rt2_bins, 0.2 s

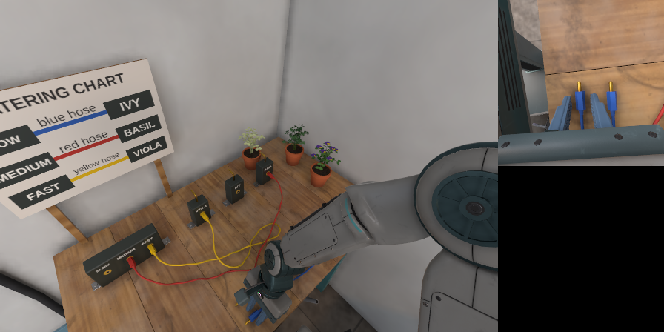R 110 319 879, -34 3 -94, 10 99 -1, 28. Base. Head 46 43. Camera -18 210 1550, 51 52 -68, 72 -70 0

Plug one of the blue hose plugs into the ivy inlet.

0 128 128 125 128 128 128 189 128 128 128 128 128
